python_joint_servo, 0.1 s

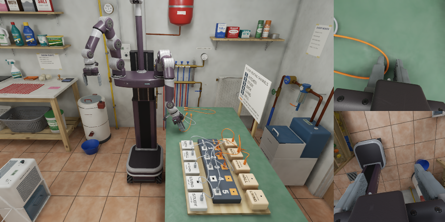R joints 31 1 8 131 0 40 -31, 286 -325 318, 0 0 -100, 0 -100 0, 94. L joints 11 54 31 85 84 -26 -20, 451 359 29, 12 46 -88, 97 -24 1, 22. Torso joints 893. Base. Camera 1618 232 823, -88 0 -48, 0 100 1
right.servo_j([0.544, 0.016, 0.137, 2.290, 0.000, 0.696, -0.545])
right.gripper.move(0.094)
left.servo_j([0.184, 0.943, 0.549, 1.478, 1.459, -0.448, -0.351])
left.gripper.move(0.022)
torso.move(0.893)
base.move(0.000, 0.000, 0.000)

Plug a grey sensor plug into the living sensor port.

left.servo_j([0.186, 0.956, 0.559, 1.462, 1.442, -0.448, -0.334])
